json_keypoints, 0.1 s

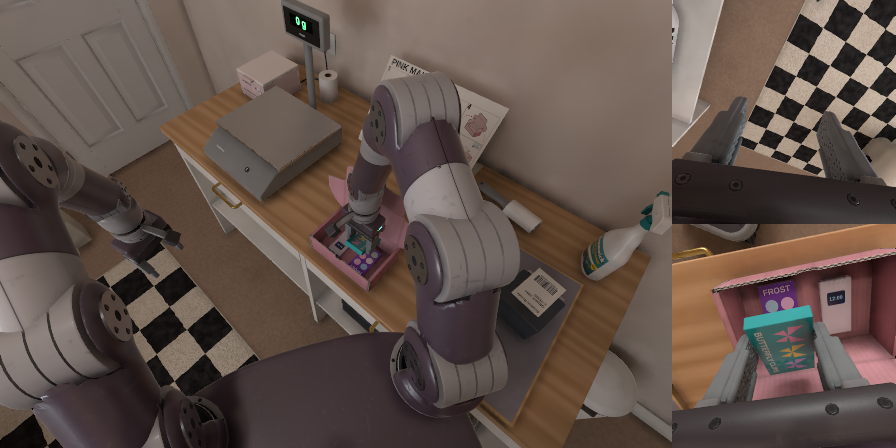R 408 -215 956, 0 0 -100, 85 53 0, 54. L 455 246 1022, 1 0 -100, -73 68 -1, 68. Base. Camera 12 -49 1677, 54 -14 -83, -27 -96 -2
{"right": {"points": [409.0, -214.8, 1076.1, 377.1, -234.0, 956.2, 439.8, -195.1, 955.9]}, "left": {"points": [452.9, 246.5, 1141.8, 422.3, 276.2, 1021.2, 487.0, 215.9, 1022.4]}, "base": [0.0, 0.0, 0.000]}

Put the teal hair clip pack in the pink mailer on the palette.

{"right": {"points": [408.2, -214.1, 1058.6, 377.5, -232.6, 938.7, 437.8, -195.2, 938.5]}, "left": {"points": [453.0, 246.8, 1141.6, 422.4, 276.3, 1021.0, 487.1, 216.0, 1022.2]}, "base": [0.1, 0.1, 0.000]}
